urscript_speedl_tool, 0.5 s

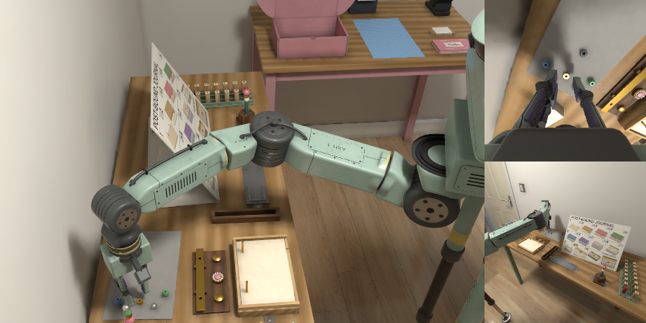R -229 907 650, 1 100 0, 83 -1 56, 27. Base. Camera 1760, 0 65 76, 100 0 0

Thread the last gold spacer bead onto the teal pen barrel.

speedl(in_tool([-0.001, 0.004, 0.027, 0.00, 0.00, 0.00]), a=5)
rq_move(197)
set_base([0.000, 0.000, 0.000])
